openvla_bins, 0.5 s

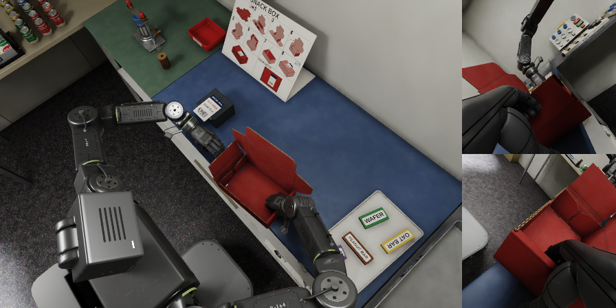R 168 209 1116, 23 50 83, -72 -49 49, 57, tips 12 5 104, 18 77 105, 3 72 106, -10 73 102, -23 74 92. L -70 -5 1144, 41 60 69, -66 -32 68, 61, tips 13 -3 104, 18 -76 106, 3 -76 105, -10 -77 102, -23 -77 91. Base. Camera 1979, -12 -43 -90

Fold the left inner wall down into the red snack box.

128 128 128 128 128 128 173 128 128 128 128 125 128 128 128 128 128 128 128 128 128 128 166 159 114 128 129 131 194 128 128 128 128 128 128 128 128 128 128 128 128 128 128 128 128 128 128
